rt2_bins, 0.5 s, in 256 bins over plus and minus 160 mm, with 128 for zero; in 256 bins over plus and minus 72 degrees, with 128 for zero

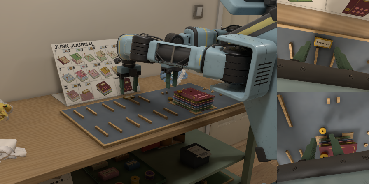R 521 92 91, 0 0 -100, 11 -99 0, 36. L 655 244 54, -2 0 -100, -6 -100 0, 62. Base. Camera -486 1040 514, 76 -57 -32, -59 -81 3

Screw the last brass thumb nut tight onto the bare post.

0 129 129 97 129 128 129 172 128 128 128 128 128 128 110 128 128 128
